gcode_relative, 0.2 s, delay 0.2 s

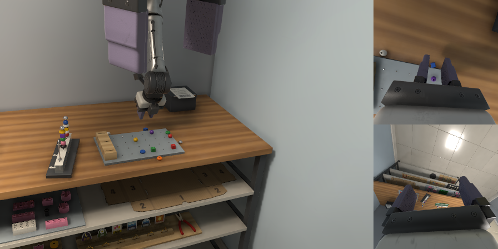R 632 -125 528, 0 0 -100, 0 -100 0, 94. L 25 481 73, -49 21 -85, 40 92 0, 28. Base. Camera 855 -385 610, -54 73 -43, 78 62 8

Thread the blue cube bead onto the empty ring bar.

T2 G91 G1 X0.3 Y-0.1 Z-23.6 A0.1 B0.0 C-1.7 S28.4
